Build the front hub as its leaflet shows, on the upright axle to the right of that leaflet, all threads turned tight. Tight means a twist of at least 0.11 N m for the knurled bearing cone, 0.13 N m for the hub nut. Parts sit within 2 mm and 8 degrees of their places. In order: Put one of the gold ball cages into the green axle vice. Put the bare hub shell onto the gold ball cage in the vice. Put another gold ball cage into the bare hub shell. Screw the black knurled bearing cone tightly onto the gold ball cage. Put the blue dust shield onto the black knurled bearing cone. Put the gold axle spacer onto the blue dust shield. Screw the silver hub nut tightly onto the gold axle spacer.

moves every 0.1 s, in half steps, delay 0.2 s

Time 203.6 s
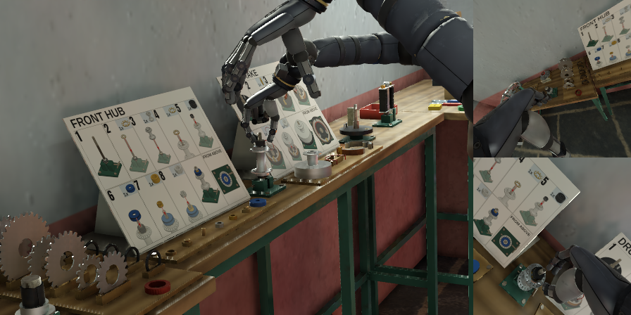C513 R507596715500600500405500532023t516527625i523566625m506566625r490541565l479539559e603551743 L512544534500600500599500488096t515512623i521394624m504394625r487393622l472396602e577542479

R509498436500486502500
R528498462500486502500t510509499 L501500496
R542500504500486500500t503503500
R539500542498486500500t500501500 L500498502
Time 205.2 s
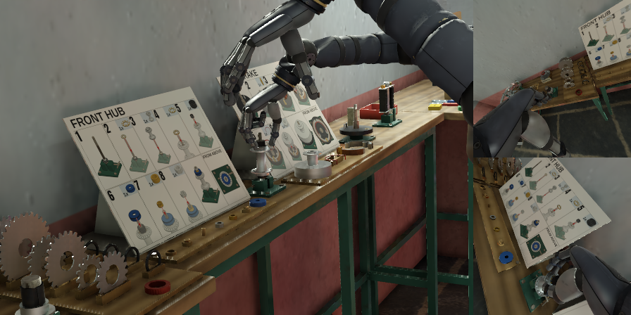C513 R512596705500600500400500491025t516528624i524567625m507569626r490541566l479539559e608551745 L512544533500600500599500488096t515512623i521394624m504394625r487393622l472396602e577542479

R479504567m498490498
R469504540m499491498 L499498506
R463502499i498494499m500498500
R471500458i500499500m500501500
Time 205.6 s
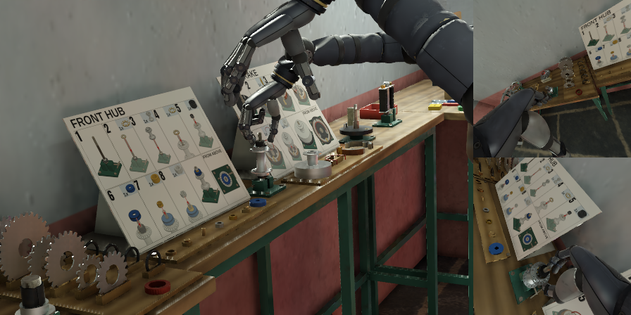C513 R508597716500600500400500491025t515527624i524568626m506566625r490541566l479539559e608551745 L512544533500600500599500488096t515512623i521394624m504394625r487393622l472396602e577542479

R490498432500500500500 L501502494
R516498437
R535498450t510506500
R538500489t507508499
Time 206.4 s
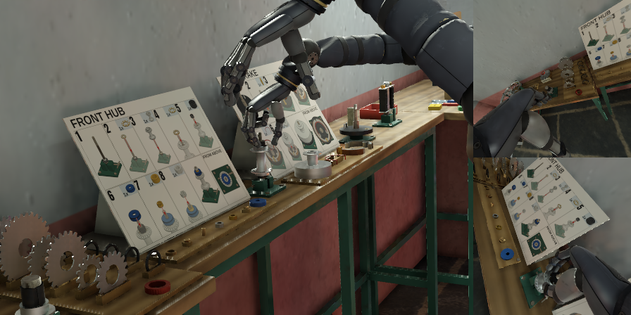C513 R512596708499600500401499490029t516527624i524567626m507576627r490541566l479539559e609551745 L512544532500600500599500488096t515512623i521394624m504394625r487393622l472396602e577542479

R467504533i498494499m500494499 L499498506
R469500507i498496499m500499500
R481498498i499499499
R493498496e494492499 L501502494
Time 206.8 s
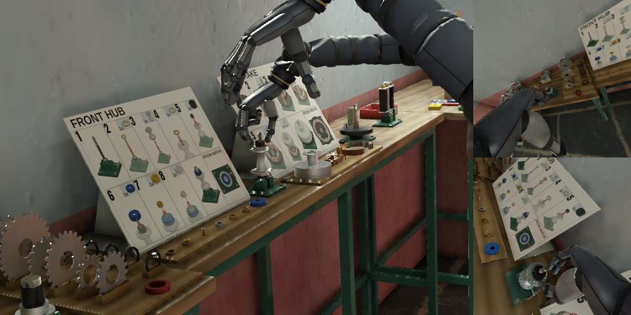C513 R507597716500600500400500491024t515527624i524567626m506566625r490541566l479539559e608552745 L512544534500600500599500488096t515512623i521394624m504394625r487393622l472396602e577542479

R500498498i501501500 L503500497
hold
hold
R496502482
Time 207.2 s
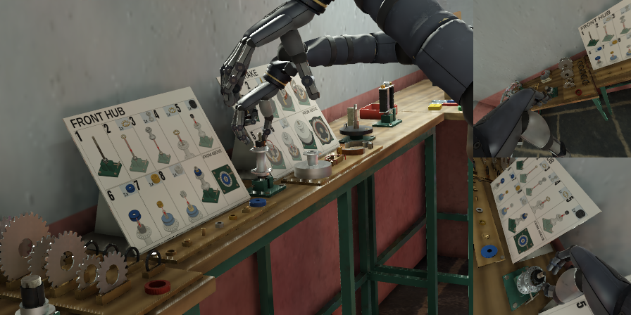C513 R506597715500600500400500491025t515527624i524567625m506567625r490541566l479539559e605551744 L512544533500600500599500488096t515512623i521394624m504394625r487393622l472396602e577542479

R491500453
R502498438
R520498436
R534498455t511507500
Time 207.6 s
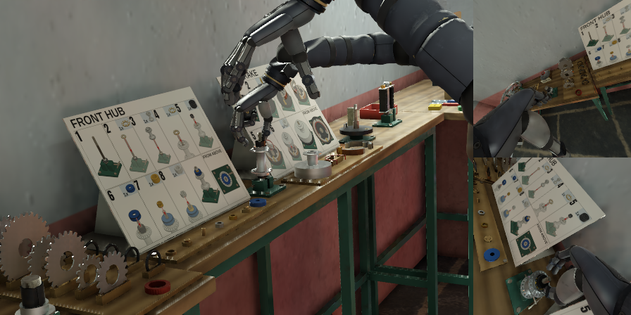C513 R505597709500600500400500491031t506521624i524567625m506567625r490541566l479539559e603551743 L512544534500600500599500488096t515512623i521394624m504394625r487393622l472396602e577542479

R540498495t507507500
R533500535t501502500
R515502564t499500500
R491504572
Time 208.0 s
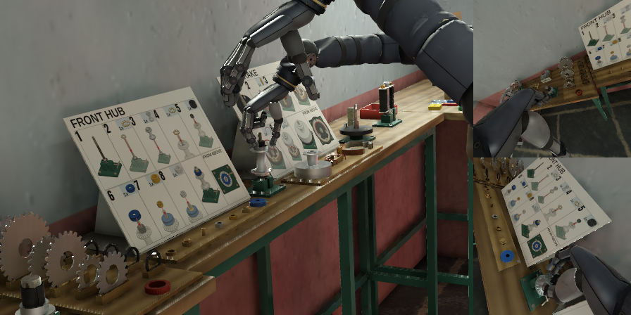C513 R511596704500600500400500491025t517528624i524567625m506568626r490541566l479539559e606551744 L512544533500600500599500488096t515512623i521394624m504394625r487393622l472396602e577542479

R473504558i499499500m498489497 L499498506
R465504525i497493499
R464500480m500499500
R477500448i500499500 L499502496
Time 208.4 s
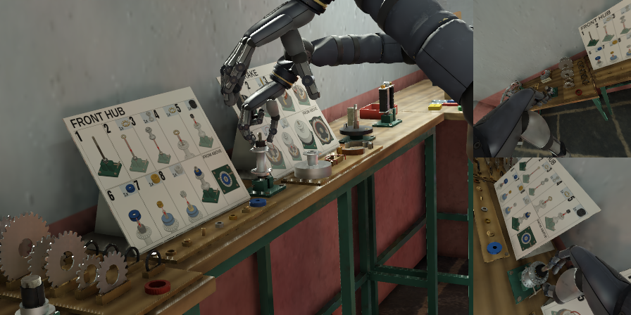C513 R508597716500600500400500491024t515527624i524567625m506566625r490541566l479539559e607551745 L512544534500600500599500488096t515512623i521394624m504394625r487393622l472396602e577542479

R498498431 L501502494
R522500439m500501500
R538498460t512508500
R538500503t505505500 L501500496
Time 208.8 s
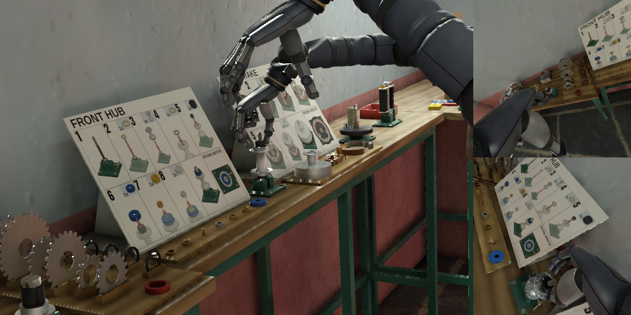C513 R507597705500600500400500491029t512523625i524567625m506566625r490541566l479539559e603552743 L512544534500600500599500488096t515512623i521394624m504394625r487393622l472396602e577542479

R531500542t501501500
R511502563 L501498504
R487504573t499499500m499494499
R471504552m499489498e487492499 L499498506
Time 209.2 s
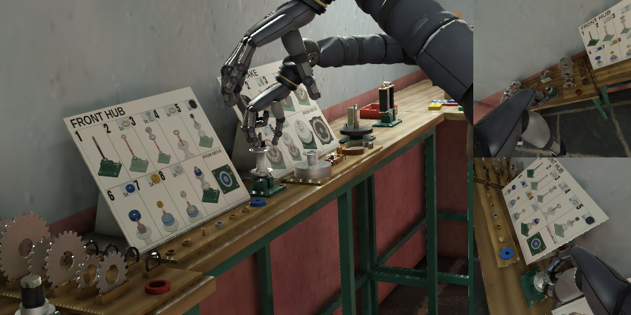C513 R512596707499600500401499490029t516527624i524567625m507576627r490541566l479539559e609551745 L512544532500600500599500488096t515512623i521394624m504394625r487393622l472396602e577542479

R463504519i498493499m500496499e470494493
R467498475i499498500m500499500
R480500441m500501500 L499502496
R503498434i500501500 L501502494
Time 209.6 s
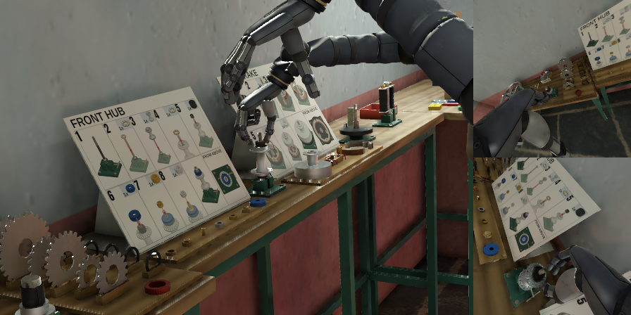C513 R506597714500600500400500491024t516527624i523566625m506566625r490541566l479539559e605551744 L512544534500600500599500488096t515512623i521394624m504394625r487393622l472396602e577542479

R527498440t506504500 L501500498
R538498470t510509500
R538500512t503504500 L501500498
R526502547t500501500 L500500502
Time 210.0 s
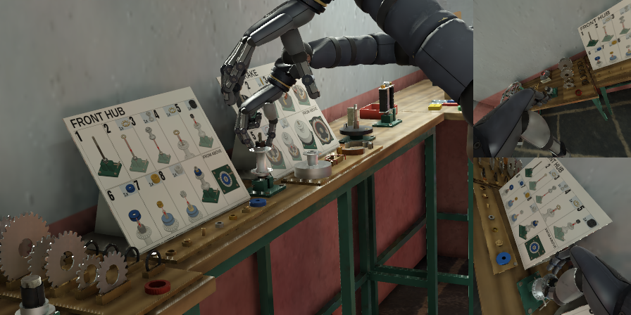C513 R509597703500600500400500491026t515526625i523567625m506567625r490541566l479539559e605551744 L512544533500600500599500488096t515512623i521394624m504394625r487393622l472396602e577542479

R506502567
R486504569m499493498
R468504549m499490498
R465502508i499493499m500498500 L501498504
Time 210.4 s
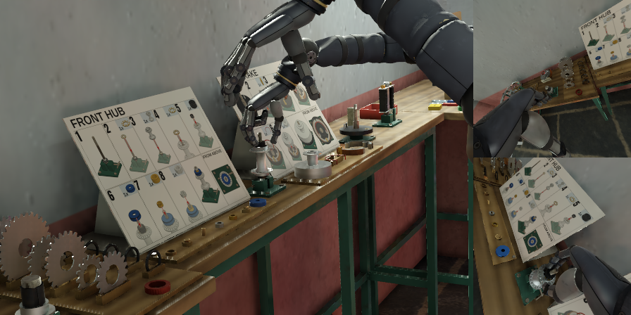C513 R510597713500600500400500490028t515527625i525573626m506568626r490541566l479539559e610551745 L512544533500600500599500488096t515512623i521394624m504394625r487393622l472396602e577542479

R467498467i500498500
R484498440
R508498432m500501500
R528498446t508504500 L501500498
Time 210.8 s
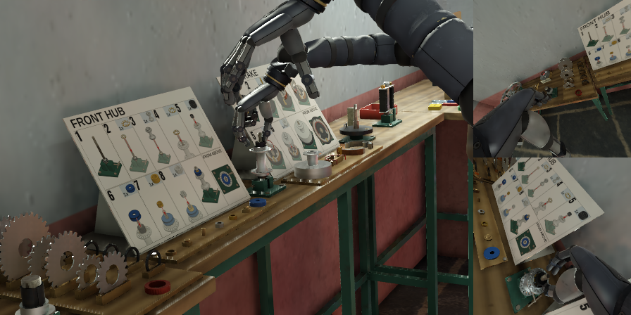C513 R505597710500600500400500491028t507523624i524566626m506566626r490541566l479539559e603552743 L511544534500600500599500488096t515512623i521394624m504394625r487393622l472396602e577542479

R540498476t510509499 L503500495
R535500518t503503500
R525500552t500501500 L500500502
R502502567t499499500
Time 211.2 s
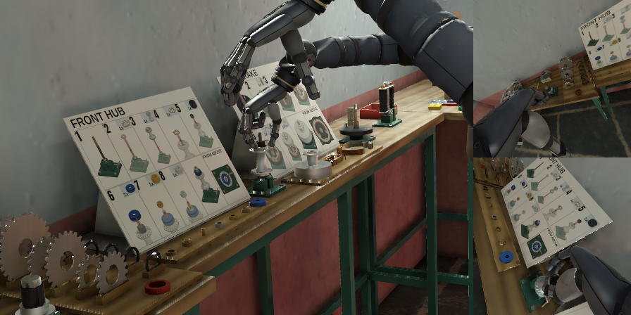C513 R511597705500600500400500491025t516528624i524567626m506568626r490541566l479539559e607551745 L512544533500600500599500488096t515512623i521394624m504394625r487393622l472396602e577542479

R481504568m498491498e502494501
R469504544i498496499m499491497e481492496 L499498506
R462502503i498494498m500498499
R470500462i500499499
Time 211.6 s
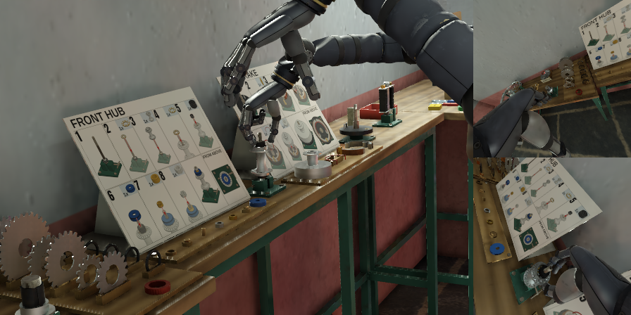C513 R509597716500600500400500491025t515527624i524568626m506566625r490541566l479539559e608550745 L512544533500600500599500488096t515512623i521394624m504394625r487393622l472396602e577542479

R486498433 L501500494
R513498435i500501501m500501501
R534498447t510504501
R532498463t514508500 L503500495
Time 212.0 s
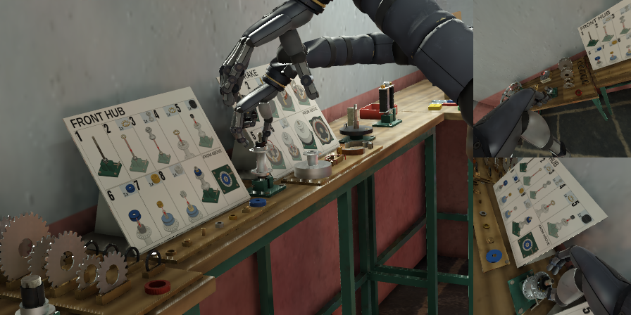C513 R506597707500600500400500491031t504520624i524567625m506566625r490541566l479539559e603551743 L511544534500600500599500488096t515512623i521394624m504394625r487393622l472396602e577542479

Rt504503500
R504502501t500501500 L499500502
R501502504 L497500505
Rt499499500
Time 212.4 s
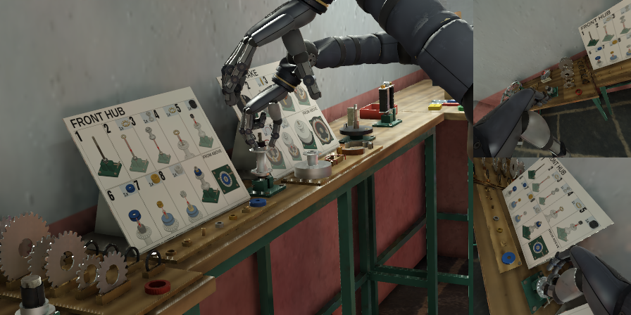C513 R510597702500600500400500491025t516527624i524567626m506567626r490541566l479539559e605551744 L512544533500600500599500488096t515512623i521394624m504394625r487393622l472396602e577542479

hold
hold
R501498498
hold
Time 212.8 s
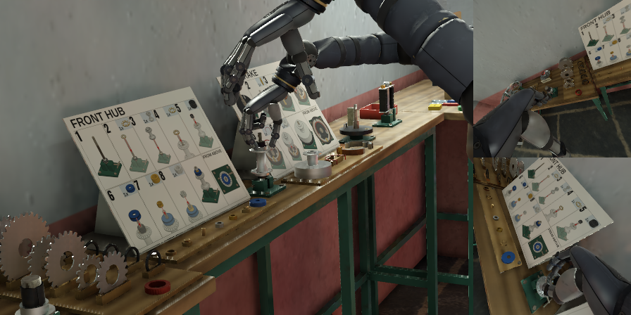C513 R510597702500600500400500491025t515527624i524567626m506567626r490541566l479539559e605551744 L512544533500600500599500488096t515512623i521394624m504394625r487393622l472396602e577542479

hold
hold
R503500503
R512500524
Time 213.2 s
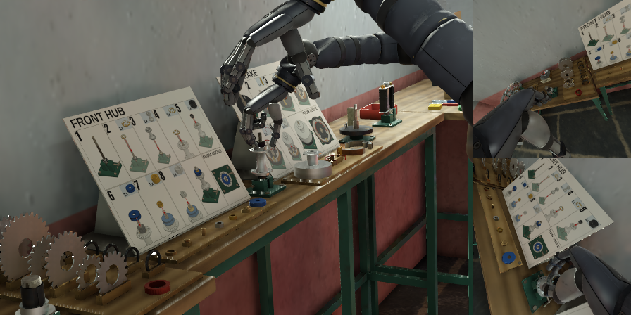C513 R510597702500600500400500491025t515526624i524567626m506567626r490541566l479539559e605551744 L512544533500600500599500488096t515512623i521394624m504394625r487393622l472396602e577542479

R521500546
R509498562
R489502573m498495498
R472504562m497488497 L500498508
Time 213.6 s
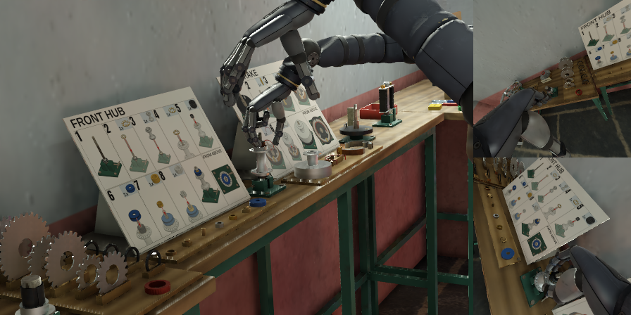C513 R512596707500600500401499489030t515526624i524567626m509577628r490541566l479539559e610551745 L512544532500600500599500488096t515512623i521394624m504394625r487393622l472396602e577542479

R462506532i498494499
R466500477i499496499m500499500
R477498440i500499499m500501500 L501502494
R504496429m500502500
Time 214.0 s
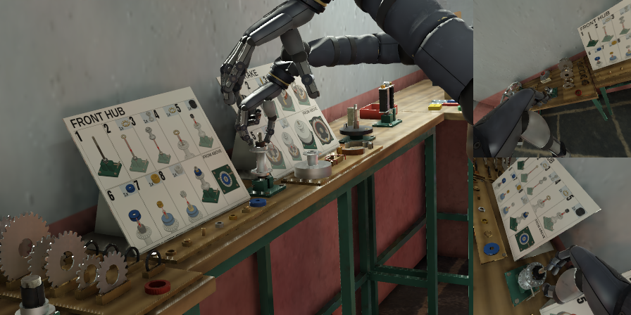C513 R506597714500600499400500491024t515526624i524566626m506565625r490541566l479539559e605551744 L512544534500600500599500488096t515512623i521394624m504394625r487393622l472396602e577542479

R524498439t506504500i500501500
R537498466t513508500 L501498498
R539500509
R527500545t500501500
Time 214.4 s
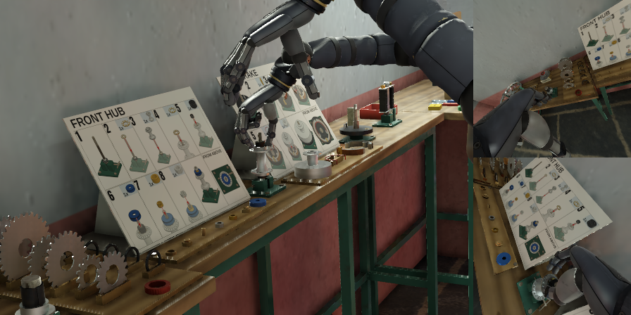C513 R509597703500600500400500491026t515526624i524567625m506567625r490541566l479539559e605551744 L512544533500600500599500488096t515512623i521394624m504394625r487393622l472396602e577542479

R510500566 L501500504
R484502572m499494499
R470506555m498489498e483494498 L500498508
R465508519i498495499 L500496510
